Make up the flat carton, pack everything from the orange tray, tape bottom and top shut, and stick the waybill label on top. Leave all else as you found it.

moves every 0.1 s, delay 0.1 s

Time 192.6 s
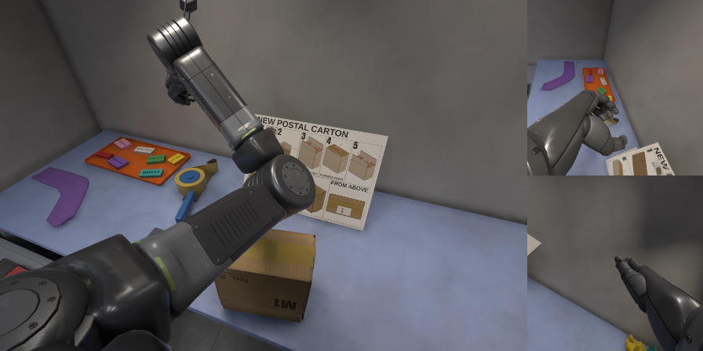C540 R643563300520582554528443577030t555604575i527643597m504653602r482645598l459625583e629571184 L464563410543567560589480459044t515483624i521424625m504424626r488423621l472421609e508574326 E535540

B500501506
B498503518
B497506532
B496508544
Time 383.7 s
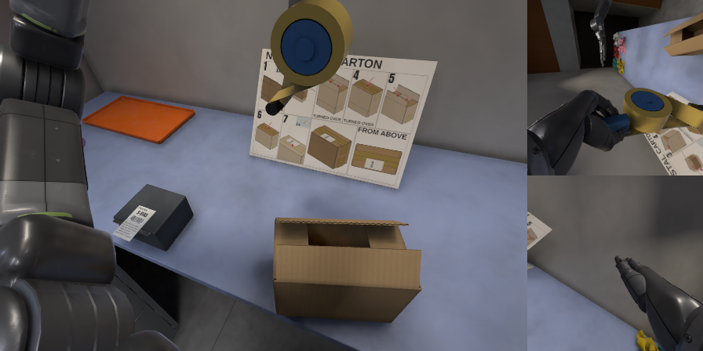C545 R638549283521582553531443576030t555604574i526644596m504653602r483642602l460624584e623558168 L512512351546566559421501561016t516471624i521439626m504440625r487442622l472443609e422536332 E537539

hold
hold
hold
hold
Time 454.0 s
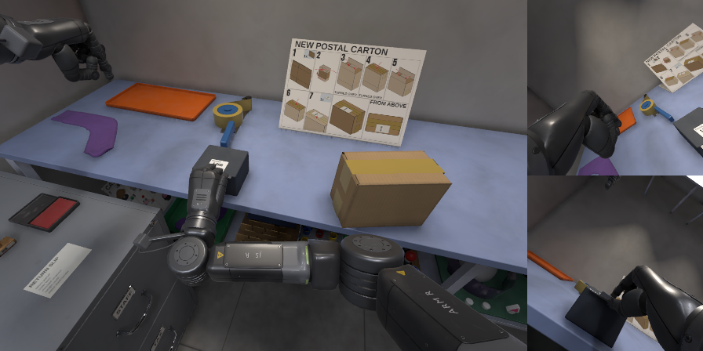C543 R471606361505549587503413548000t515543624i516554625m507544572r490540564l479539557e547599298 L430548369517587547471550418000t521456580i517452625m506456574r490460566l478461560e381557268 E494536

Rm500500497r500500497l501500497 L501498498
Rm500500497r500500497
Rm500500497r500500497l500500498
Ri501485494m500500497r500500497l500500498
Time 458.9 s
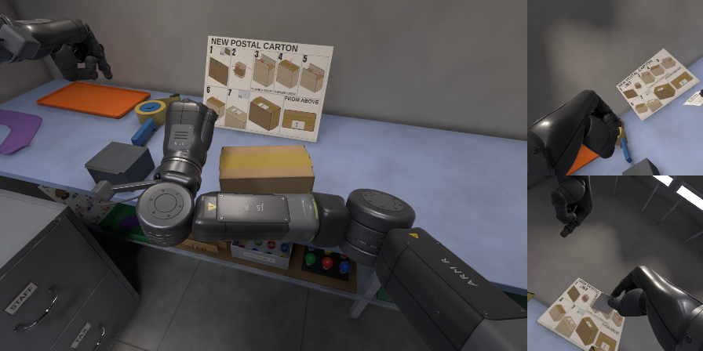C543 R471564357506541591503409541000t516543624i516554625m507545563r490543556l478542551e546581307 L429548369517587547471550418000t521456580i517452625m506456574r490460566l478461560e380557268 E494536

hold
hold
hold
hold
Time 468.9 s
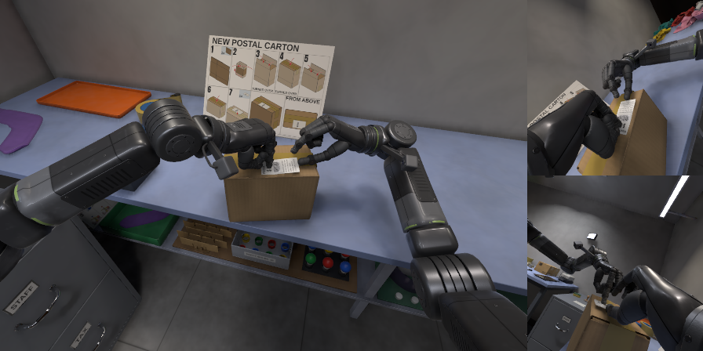C543 R523583353415548478450414506008t515530624i515564625m506544574r490540566l479539560e579603293 L506587351530592523427538444000t521456580i517452625m506456574r490460566l478461560e408573289 E494536

Li499495501
hold
R503499499
R508498499
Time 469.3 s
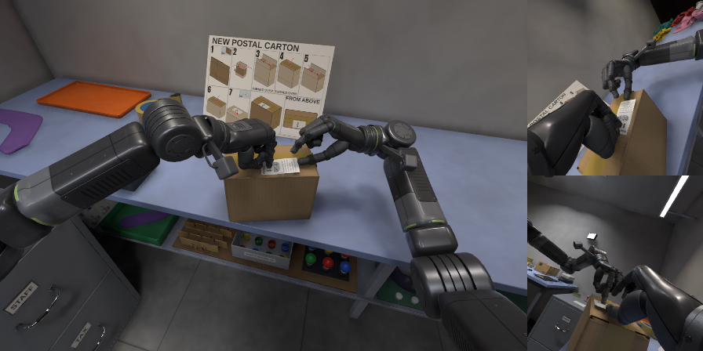C543 R523583353415548478450414506008t515530624i515564625m506544574r490540566l479539560e579602293 L506587351530592523427538444000t521456580i517452625m506456574r490460566l478461560e408573289 E494536

R515496499e510495500 Li499494501
R519494500
R524492500 Li499493501
R528489500
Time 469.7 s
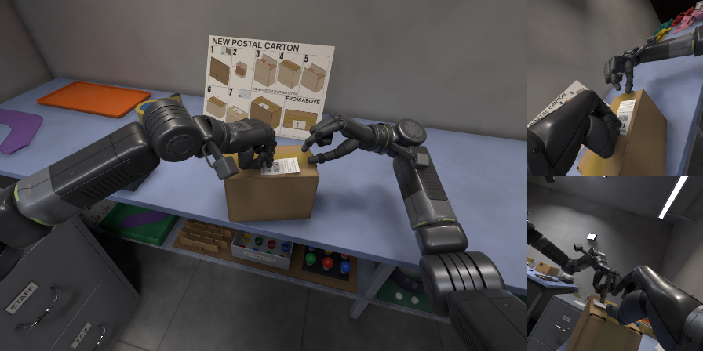C543 R530581354415548478450414506008t515530624i515564625m506544574r490540566l479539560e583600293 L506587351530592523427538444000t521456580i517451625m506456574r490460566l478461560e408573289 E494536

R534483501
R538478501
R540473501 Li498493501
R539470501
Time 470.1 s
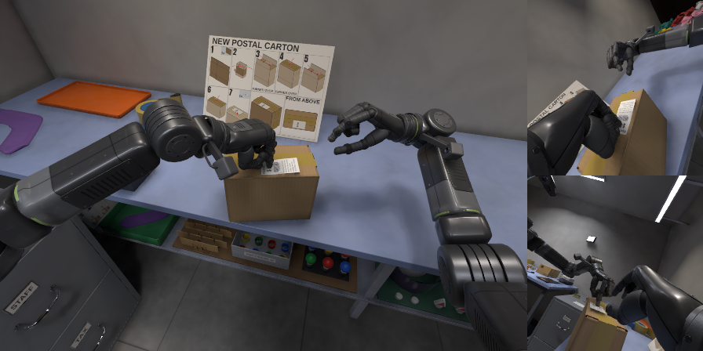C543 R545573354415548478450413506008t515530624i515564625m506544574r490540566l479539560e589594295 L506587351530592523427538444000t521456580i517451625m506456574r490460566l478461560e408573289 E494536

R538467501 Li498492501
R537466501
R530472500
R515485499
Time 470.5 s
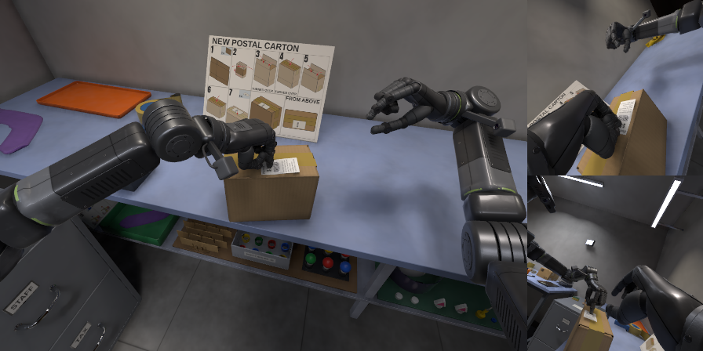C543 R561561355415548478450414506008t515530624i515564625m506544574r490540566l479539560e594583298 L506587351530592523427538444000t521456580i517450625m506456574r490460566l478461560e407573289 E494536

hold
hold
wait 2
L501494499
L504487499
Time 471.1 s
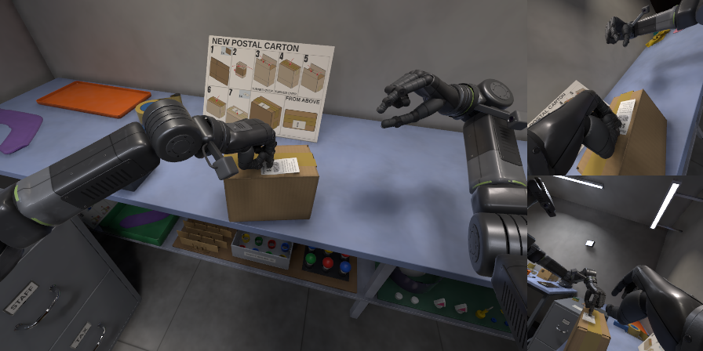C543 R561560355415548478450414506008t515530624i515564625m506544574r490540566l479539560e594582298 L506587351530593523427538444000t521456580i517449625m506456574r490460566l478461560e408573289 E494536

L510485500i499496501
L514490499i500502499
L511498499i501504499
L507505499
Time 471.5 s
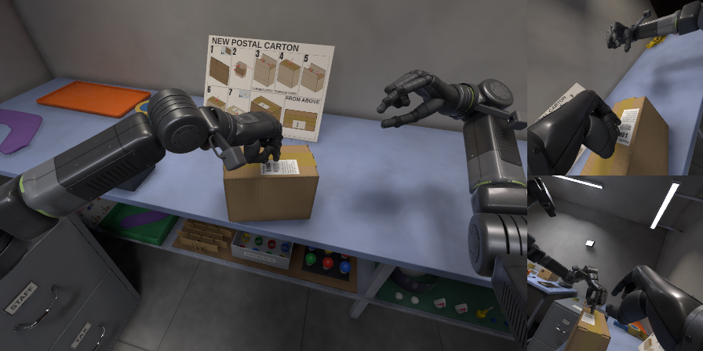C543 R561560355415548478450414506008t515530624i515564625m506544574r490540566l479539560e594582298 L510583351530593523427538444000t521456580i517451625m506456574r490460566l478461560e411571292 E494536

L502510500500500500500
L500512499
L499507499
hold
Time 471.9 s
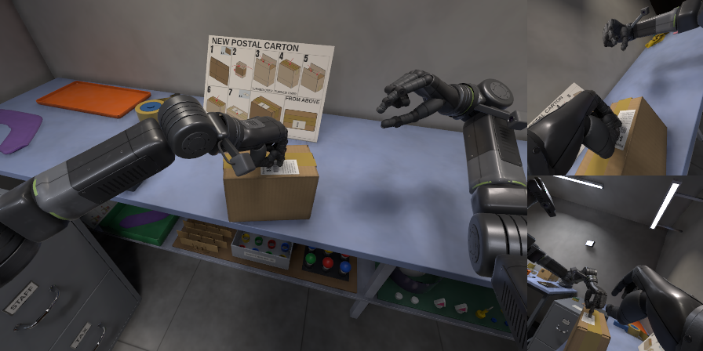C543 R561560355415548478450414506008t515530624i515564625m506544574r490540566l479539560e594582298 L512587351530593523427538444000t521456580i517452625m506456574r490460566l478461560e412573291 E494536

hold
L500500499
L502494499i500501500
L505487499
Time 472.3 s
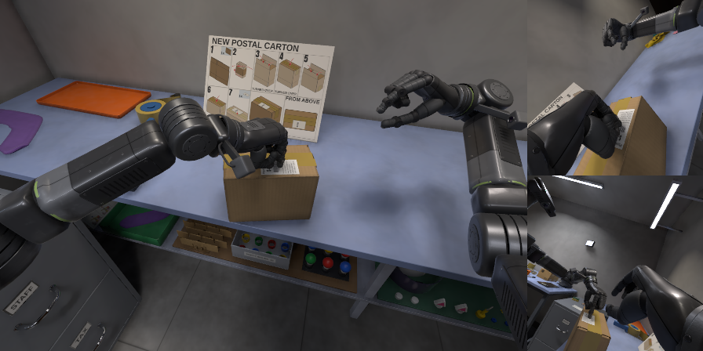C543 R561560355415548478450414506008t515530624i515564625m506544574r490540566l479539560e594582298 L512587351530593523426538444000t521456580i517452625m506456574r490460566l478461560e412573292 E494536

L512485499
L517490499
L514499500
L508506500
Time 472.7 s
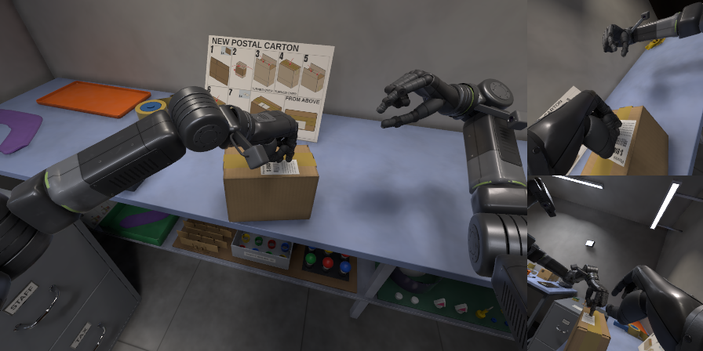C543 R561560355415548478450414506008t515530624i515564625m506544574r490540566l479539560e594582298 L518584352530593523426537444000t521456580i517453624m506456574r490460566l478461560e417571294 E494536

L503510499
L501512498
hold
L499502499
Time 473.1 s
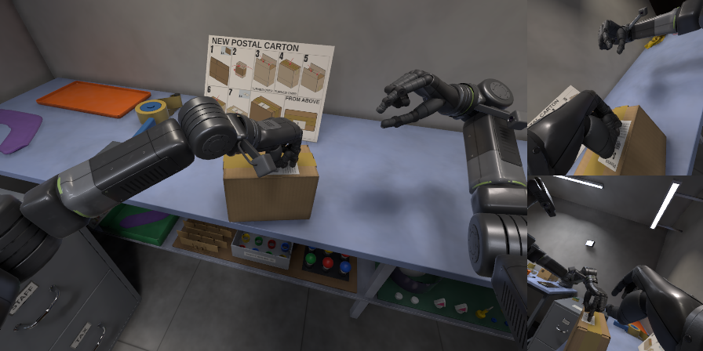C543 R561560355415548478450414506008t515530624i515564625m506544574r490540566l479539560e594582298 L519587351530593523427538444000t521456580i517452624m506456574r490460566l478461560e418573294 E494536

L499502499
hold
hold
L496491499e498491501
L492479499
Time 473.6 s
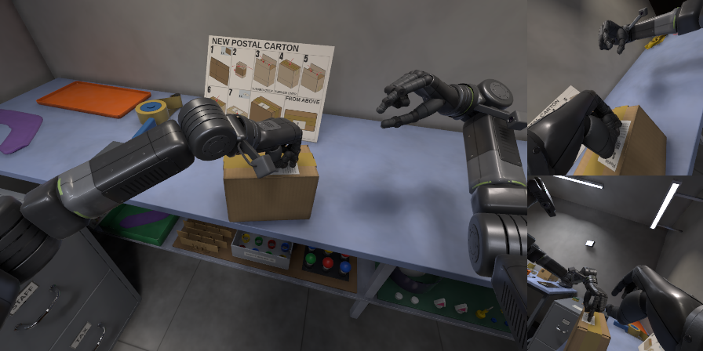C543 R561561355415548478450414506008t515530624i515564625m506544574r490540566l479539560e594582298 L518585352530593523427538444000t521456580i517452624m506456574r490460566l478461560e417573294 E494536

L481469498
L468468496
L456467496
L450467497
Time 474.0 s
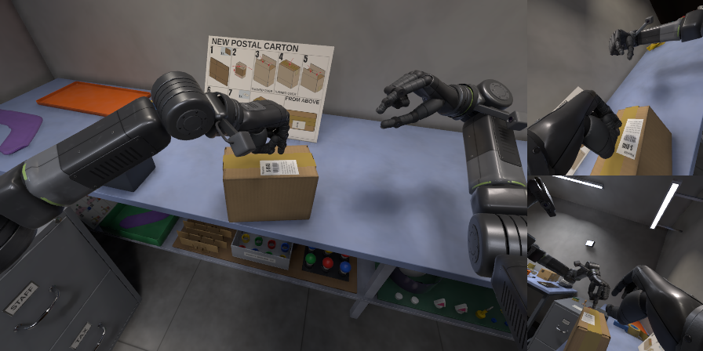C543 R560561355415548478450414506008t515530624i515564625m506544574r490540566l479539560e594582298 L507575351530593523427538444000t521456580i517452624m506456574r490460566l478461560e409566292 E494536

L448467497
L448467496
L447467496
L450469496e476487483
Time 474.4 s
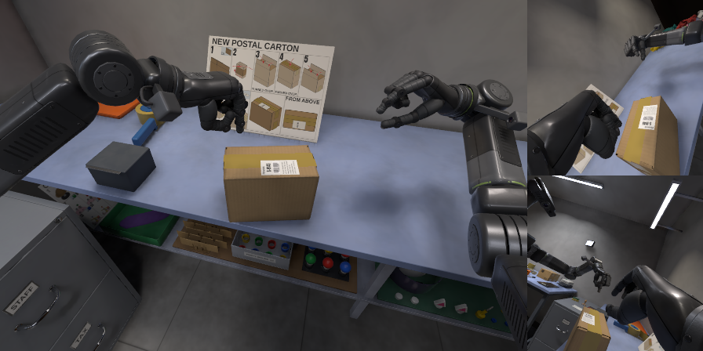C543 R561561355415548478450414506008t515530624i515564625m506544574r490540566l479539560e594582298 L484560350530593523427538444000t521456580i517452624m506456574r490460566l478461560e397562285 E494536

L467480497e485490489
L487491498
hold
hold
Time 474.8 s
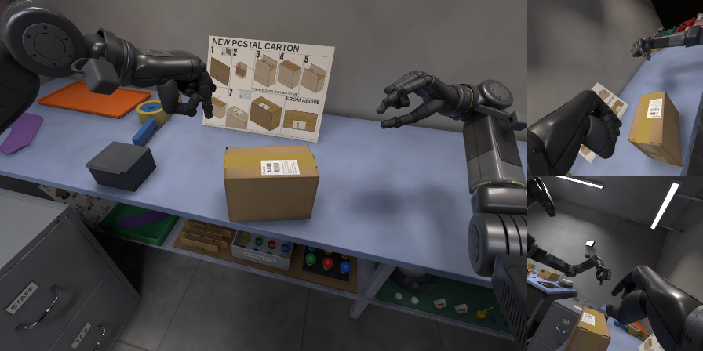C543 R561561355415548478450414506008t515530624i515564625m506544574r490540566l479539560e594582298 L478557350530593523426538444000t521456580i517452624m506456574r490460566l478461560e393559282 E494536

hold
hold
Rt500497500i500503500
Rt500491500i500508500
Rt500486500i500513500
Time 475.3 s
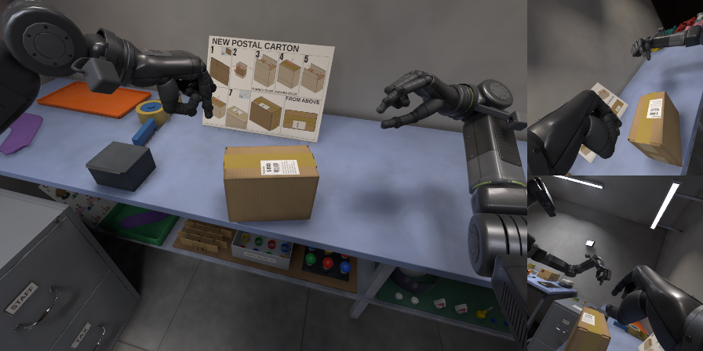C543 R561561355415548478450414506017t515525624i515569625m506544574r490540566l479539560e594582298 L478557350530593523426538444000t521456580i517452624m506456574r490460566l478461560e393559282 E494536

Rt500483500i500516500
Rt500483500i500517500
Rt500483500i500517500
Rt501483500i500517500
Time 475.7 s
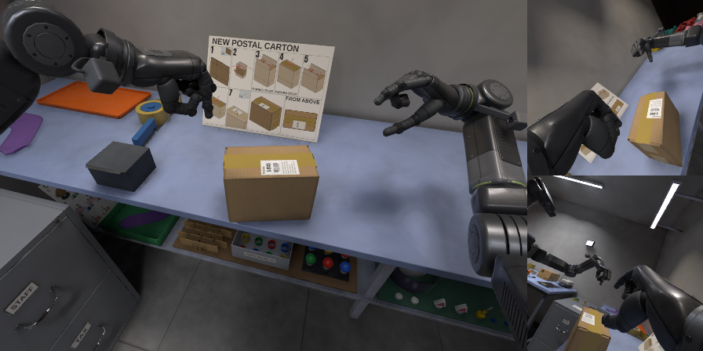C543 R561561355415548478450414506046t515506625i515589625m506544574r490540566l479539560e594582298 L478557350530593523426538444000t521456580i517452624m506456574r490460566l478461560e393559282 E494536

Rt500483499i500516499
Rt500488498i500511498
hold
hold
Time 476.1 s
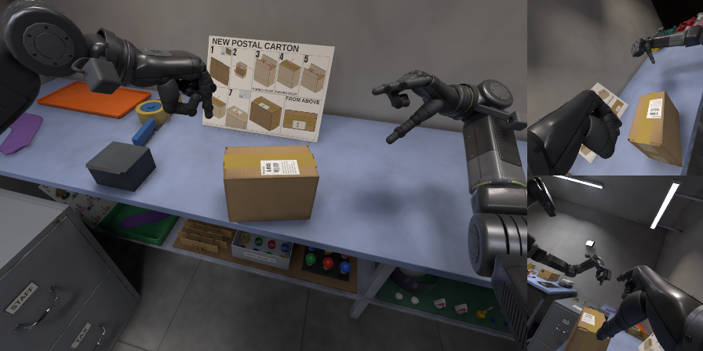C543 R561561355415548478450414506071t515489623i515605624m506544574r490540566l479539560e594582298 L478557350530593523426538444000t521456580i517452624m506456574r490460566l478461560e393559282 E494536

hold
hold
hold
hold
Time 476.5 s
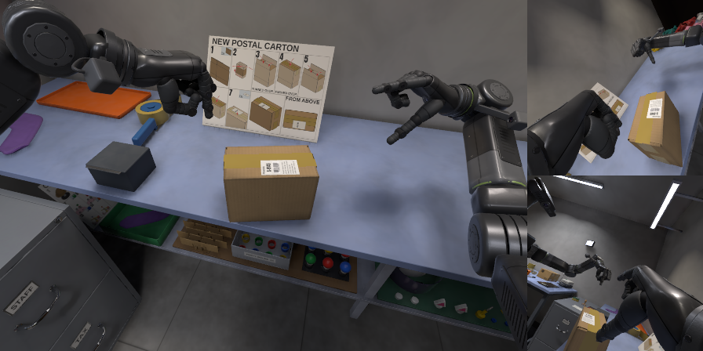C543 R561561355415548478450414506072t515488623i515606624m506544574r490540566l479539560e594582298 L478557350530593523426538444000t521456580i517452624m506456574r490460566l478461560e393559282 E494536

hold
hold
hold
